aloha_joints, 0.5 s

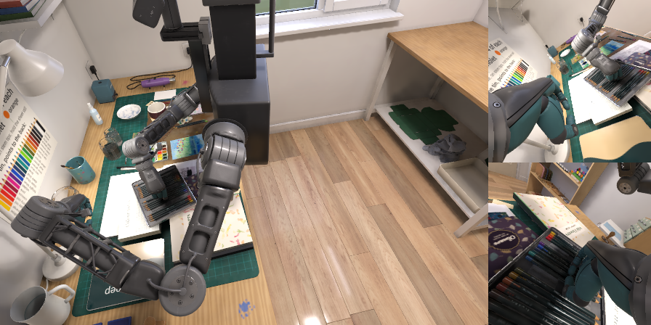R joints 45 13 -70 100 75 -76 -48, 328 116 798, 1 1 -100, -53 85 1, 0, tips 18 35 106, 19 54 108, 6 45 62, -10 42 56. L joints 25 66 -9 111 101 -87 -40, 451 330 986, -2 0 -100, -34 94 1, 5, tips 18 -32 106, 18 -62 108, 6 -43 74, -10 -40 66. Torso joints 365. Base. Camera -42 733 1678, 4 -67 -75, -100 -1 -5
[0.438, 1.155, -0.157, 1.934, 1.755, -1.514, -0.699, 0.06, 0.018, -0.032, 0.106, 0.018, -0.062, 0.108, 0.006, -0.043, 0.074, -0.010, -0.040, 0.066, 0.786, 0.233, -1.214, 1.748, 1.304, -1.333, -0.845, 0.00, 0.018, 0.035, 0.106, 0.019, 0.054, 0.108, 0.006, 0.045, 0.062, -0.010, 0.042, 0.056, 0.365, 0.000, 0.000, 0.000]

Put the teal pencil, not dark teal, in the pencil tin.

[0.438, 1.155, -0.157, 1.933, 1.755, -1.514, -0.699, 0.06, 0.018, -0.031, 0.106, 0.018, -0.062, 0.108, 0.006, -0.043, 0.074, -0.010, -0.040, 0.066, 0.788, 0.234, -1.212, 1.748, 1.306, -1.336, -0.845, 0.00, 0.019, 0.041, 0.103, 0.020, 0.049, 0.104, 0.006, 0.045, 0.062, -0.010, 0.042, 0.056, 0.365, 0.000, 0.000, 0.000]
